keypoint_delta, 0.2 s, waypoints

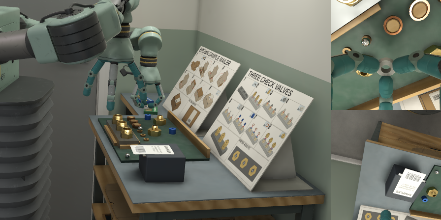R -103 316 1316, 0 100 0, 0 0 100, 142, tips 0 -82 147, 71 41 147, -71 41 147. L -34 480 1879, 0 100 0, -25 0 97, 18, tips 0 18 132, 15 -9 132, -14 -8 132. Base. Camera 572, 2 25 97, 100 -7 0

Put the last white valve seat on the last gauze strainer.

R500500499500501501500500501 L467487388503501484496500513t500497498i496503498m504503498 B500500500
